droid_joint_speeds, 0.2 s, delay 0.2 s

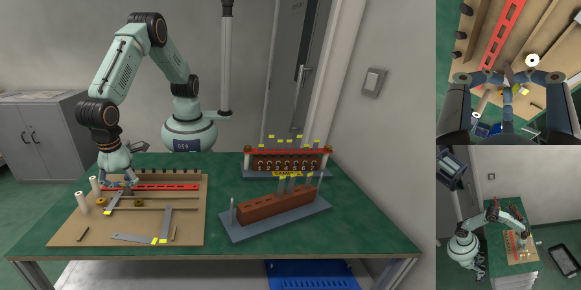R joints 14 41 85 0 58 -14, 520 -139 75, -14 1 -99, 99 0 -14, 20, tips 0 -17 132, 17 8 132, -16 8 133. Torso joints 313. Base. Camera 1040 156 493, -88 1 -47, 1 100 0

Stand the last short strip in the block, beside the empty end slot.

[-0.34, -0.21, 0.18, 0.02, -0.18, 0.11, 0.98, 0.000, 0.000, 0.000, 0.000, 0.000, 0.000, 0.000, 0.000, 0.000, 0.000, 0.000, 0.000, 0.00]
